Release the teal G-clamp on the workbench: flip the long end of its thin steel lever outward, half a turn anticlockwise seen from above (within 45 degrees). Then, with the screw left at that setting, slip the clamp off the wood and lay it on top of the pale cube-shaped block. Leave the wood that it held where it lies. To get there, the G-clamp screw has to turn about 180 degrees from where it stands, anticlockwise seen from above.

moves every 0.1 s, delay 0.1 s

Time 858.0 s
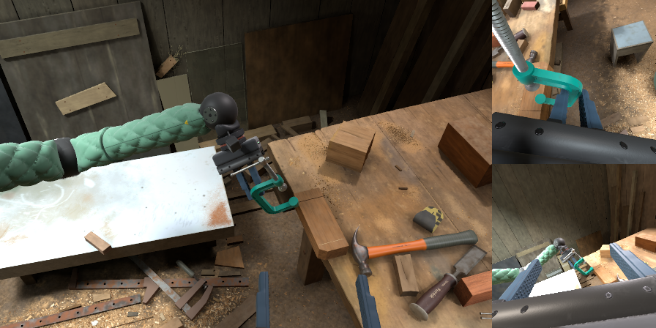C549 R521628317501507600600504499110e476713186 L507711414543570442411544488018e372730460

L510482520513502486500
L514486521514502487500
L519490524514503488500e511492503
L523494526515503489500e514493501
L526497527516503490500
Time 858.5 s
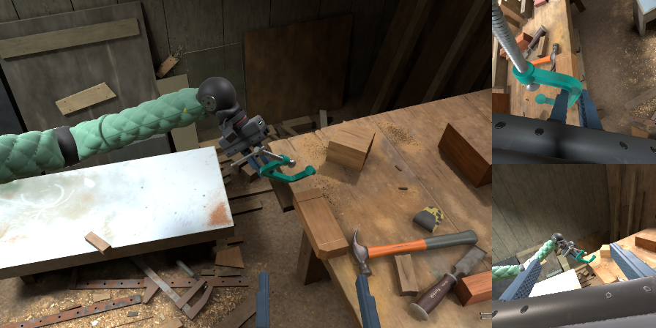C549 R521628317501507600600504499110e476713186 L515704426556571458424564506018e372724465

L526498527516503491500
L527498527517503492500
L527499527517503492500
L527499527517503493500e519491499
L527499528518503495500e521490498
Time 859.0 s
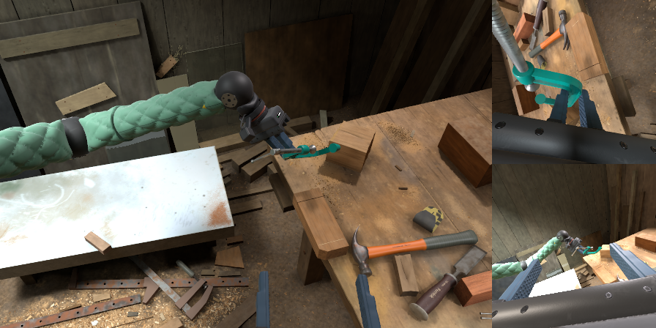C549 R521628317501507600600504499110e476713186 L531705443565573478435568534018e381717468

L528498527518503496500e523488499
L528499528518503497500e523486500
L527499528518503498500e524486499
L528498528519504499500e526484498
L527498527518504500500e528484496
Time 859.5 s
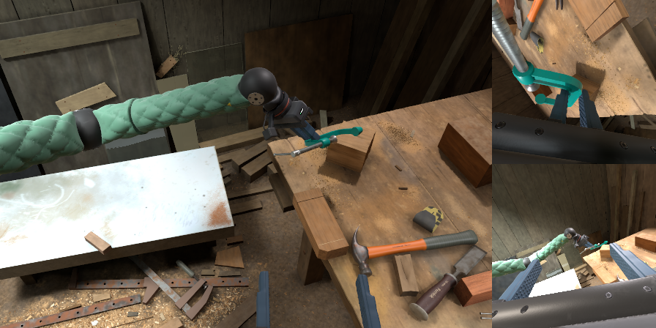C549 R521628317501507600600504499110e476713186 L545706456567574497440556557018e389710469

L528498528518504501500e530483495
L528498528518504503500e531482494
L528499528518504504500e533481492
L527500528517504505500e533481490
L526502527517504506500
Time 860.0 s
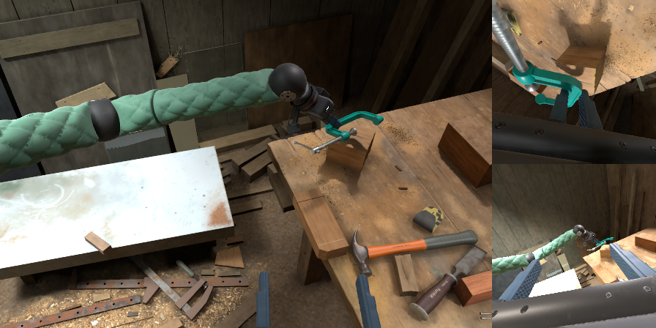C549 R521628317501507600600504499110e476713186 L560707472562576518442529576018e402701468

L522510525516504506500
L518516523515504507500
L511517516511503506500
L505511509507502504500
L501505504
